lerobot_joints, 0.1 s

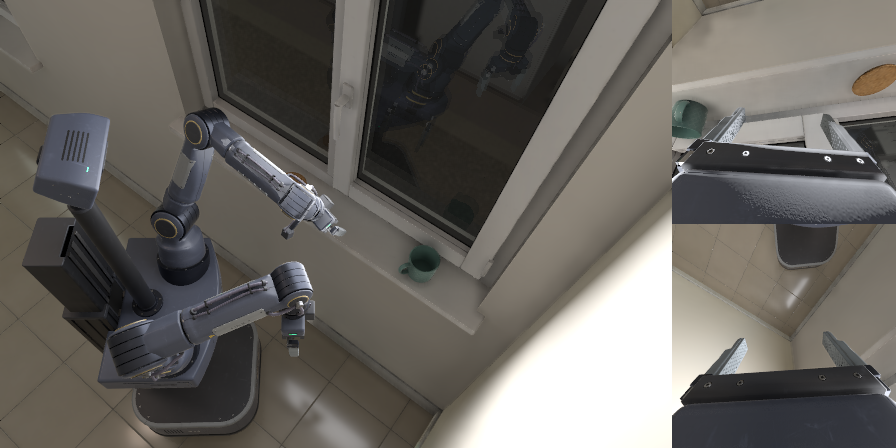R joints -12 12 10 73 -21 102 19, 420 -202 1196, 0 0 -100, 0 100 0, 110. L joints -16 25 23 84 -56 86 80, 508 143 1129, 36 37 -85, -60 80 9, 110. Torso joints 489. Camera 453 -619 2298, 5 53 -84, 100 -3 5
{"right_j1.pos": -12.1, "right_j2.pos": 12.1, "right_j3.pos": 10.1, "right_j4.pos": 73.0, "right_j5.pos": -21.1, "right_j6.pos": 102.1, "right_j7.pos": 18.9, "right_grip.pos": 100, "left_j1.pos": -16.1, "left_j2.pos": 24.6, "left_j3.pos": 22.6, "left_j4.pos": 84.5, "left_j5.pos": -56.4, "left_j6.pos": 85.7, "left_j7.pos": 80.3, "left_grip.pos": 100, "t1.pos": 488.6}

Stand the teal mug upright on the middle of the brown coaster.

{"right_j1.pos": -12.0, "right_j2.pos": 12.1, "right_j3.pos": 10.1, "right_j4.pos": 73.1, "right_j5.pos": -21.1, "right_j6.pos": 102.0, "right_j7.pos": 18.9, "right_grip.pos": 100, "left_j1.pos": -25.3, "left_j2.pos": 28.9, "left_j3.pos": 17.3, "left_j4.pos": 86.3, "left_j5.pos": -62.4, "left_j6.pos": 82.4, "left_j7.pos": 88.8, "left_grip.pos": 100, "t1.pos": 489.2}
